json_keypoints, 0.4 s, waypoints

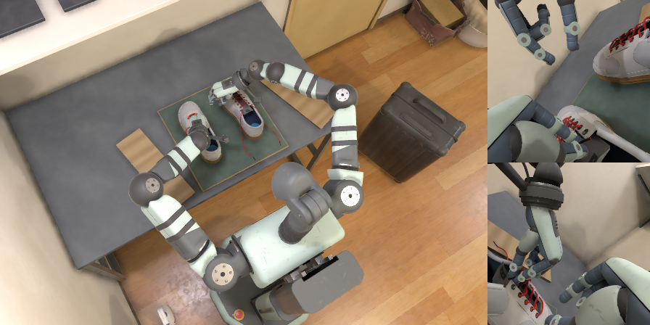R 585 -69 942, 5 31 -95, 27 91 31, 9, tips 12 24 105, 13 55 105, 6 37 62, -8 33 55. L 551 8 875, 7 -12 -99, -95 29 -10, 0, tips 12 -34 105, 14 -44 106, 5 -37 56, -8 -34 50. Base. Camera -30 280 2260, 27 -23 -94, -51 -86 6
{"right": {"points": [579.5, -105.8, 1056.5, 581.2, -82.2, 937.9, 589.3, -55.5, 947.0], "thumb": [12.4, 23.8, 104.7], "index": [12.5, 54.6, 105.4], "middle": [5.5, 36.8, 62.0], "ring": [-8.2, 33.4, 55.4]}, "left": {"points": [542.6, 22.0, 994.0, 541.8, 10.7, 874.1, 560.8, 4.9, 876.2], "thumb": [12.3, -34.0, 105.4], "index": [13.7, -44.2, 105.8], "middle": [5.2, -36.5, 56.0], "ring": [-8.1, -33.9, 50.3]}, "base": [0.0, 0.0, 0.000]}

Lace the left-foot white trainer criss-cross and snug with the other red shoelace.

{"right": {"points": [579.4, -105.8, 1056.5, 581.1, -82.1, 938.0, 589.2, -55.5, 947.0], "thumb": [12.8, 23.2, 104.2], "index": [11.9, 54.7, 105.6], "middle": [5.5, 36.8, 61.8], "ring": [-8.3, 33.7, 55.0]}, "left": {"points": [536.6, 51.6, 992.9, 540.1, 3.6, 882.4, 559.0, -1.2, 887.0], "thumb": [13.4, -44.1, 102.5], "index": [15.1, -34.8, 102.9], "middle": [5.2, -37.0, 54.8], "ring": [-8.1, -34.9, 48.6]}}
